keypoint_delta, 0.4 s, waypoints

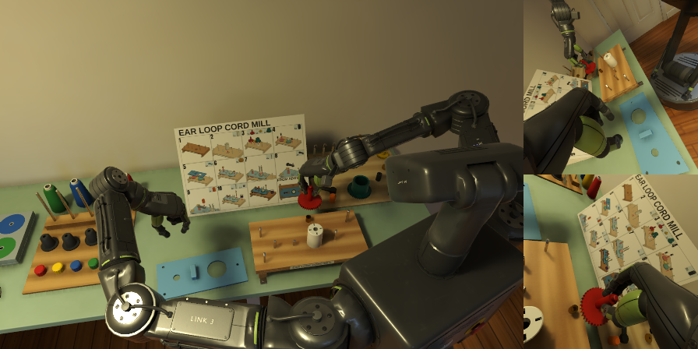R 122 863 779, 0 100 0, -81 0 59, 9, tips 15 34 124, 23 58 125, 6 59 125, -10 42 56, -22 42 51. L -247 794 586, 0 100 -1, -95 0 -31, 15, tips 15 -26 124, 15 -68 126, 6 -44 74, -10 -40 66, -21 -39 59. Base. Camera 1770, -2 71 70, 100 3 0

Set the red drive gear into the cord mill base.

R398490380492499506506499493t502518493i498491497m500492496r500500500l501500501 L500500500504499501495499498t500500500i500500500m500500499r500500500l500500500 B500500500
